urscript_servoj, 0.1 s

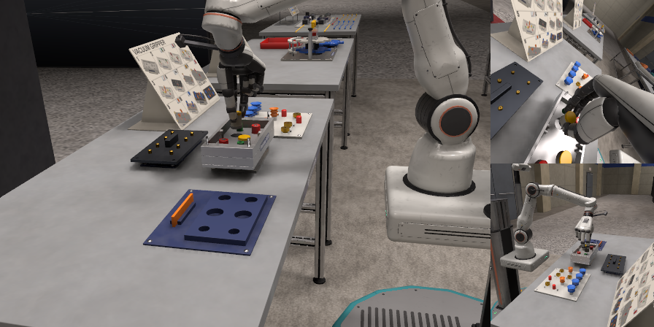R joints -13 13 96 -67 100 81, 585 -20 117, 0 0 -100, -1 -100 0, 22, tips 21 44 177, 34 87 178, 8 88 177, -15 60 79, -31 59 72. Torso joints 374. Base. Camera 251 1203 468, 23 -90 -37, -97 -23 -4
servoj([-0.2209, 0.2228, 1.6731, -1.1667, 1.7414, 1.4124])
rq_move(214)
set_thumb([0.021, 0.044, 0.177])
set_index([0.034, 0.087, 0.178])
set_middle([0.008, 0.088, 0.177])
set_ring([-0.015, 0.060, 0.079])
set_little([-0.031, 0.059, 0.072])
set_torso([0.374])
set_base([0.000, 0.000, 0.0000])

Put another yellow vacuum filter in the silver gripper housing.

servoj([-0.2255, 0.2216, 1.6830, -1.1745, 1.7339, 1.4300])
rq_move(242)
set_thumb([0.023, 0.056, 0.174])
set_index([0.032, 0.079, 0.176])
set_middle([0.008, 0.083, 0.176])
set_ring([-0.014, 0.060, 0.080])
set_little([-0.030, 0.059, 0.073])
set_base([0.000, 0.000, 0.0001])
